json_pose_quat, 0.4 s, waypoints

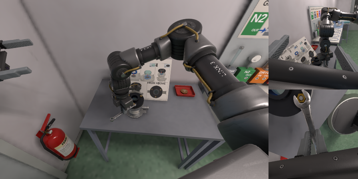R 492 -98 140, 0 0 -100, -94 -35 0, 12. L 553 180 476, 0 -100 4, -94 -1 -35, 110. Base. Camera 127 -28 639, 69 -25 -68, -34 -94 0
{"right": {"position": [0.492, -0.098, 0.140], "rotation": [0.002, 0.822, -0.569, 0.000], "gripper": 0.012}, "left": {"position": [0.553, 0.180, 0.476], "rotation": [0.412, 0.397, -0.569, 0.590], "gripper": 0.110}, "base": [0.000, 0.000, 0.000]}

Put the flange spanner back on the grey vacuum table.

{"right": {"position": [0.500, -0.096, 0.141], "rotation": [-0.004, 0.797, -0.604, 0.002], "gripper": 0.000}, "left": {"position": [0.554, 0.180, 0.476]}}
